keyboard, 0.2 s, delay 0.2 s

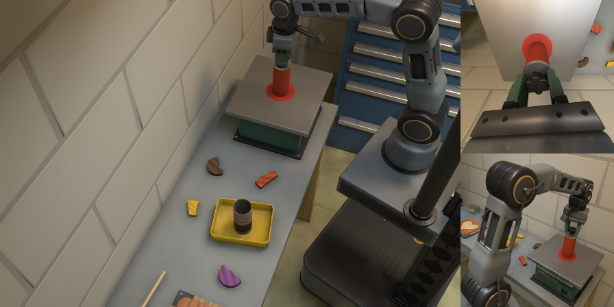R 121 982 1118, 0 100 0, -20 0 -98, 36. Camera 1287, -3 79 61, 100 4 0

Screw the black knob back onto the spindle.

> e23 x36
